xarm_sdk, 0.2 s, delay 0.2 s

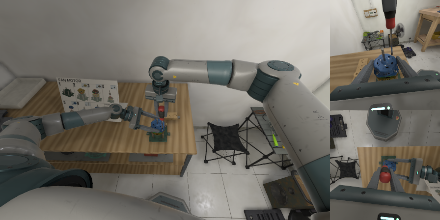R 508 151 1123, 0 0 -100, -10 99 0, 31. L 531 188 973, 23 -85 -47, -97 -26 0, 83. Base. Head 16 51. Camera 130 25 1643, 61 18 -78, 28 -96 0
right.set_servo_cartesian([508.2, 151.5, 1123.1, -179.9, 0.0, -174.2])
right.set_gripper_position(207)
left.set_servo_cartesian([530.9, 188.4, 972.8, -179.7, -62.1, -75.4])
left.set_gripper_position(548)
base.move(0.0, 0.0, 0.0)
head.move(16.2, 50.6)

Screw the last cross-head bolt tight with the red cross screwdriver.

right.set_servo_cartesian([507.7, 150.9, 1118.0, -179.9, -0.1, -174.8])
right.set_gripper_position(1)
left.set_servo_cartesian([531.0, 188.4, 972.7, -179.7, -62.1, -75.4])
left.set_gripper_position(482)
head.move(16.4, 50.6)
